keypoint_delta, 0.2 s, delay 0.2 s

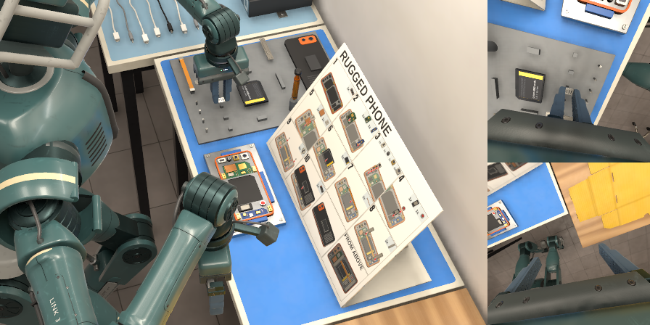R -24 1106 624, 0 100 0, 14 0 -99, 110. L -18 1310 1190, 0 100 0, -96 0 -29, 14. Base. Camera 1360, 2 79 61, 100 -2 0

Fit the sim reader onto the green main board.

R500500500 L530501398505500502496500499
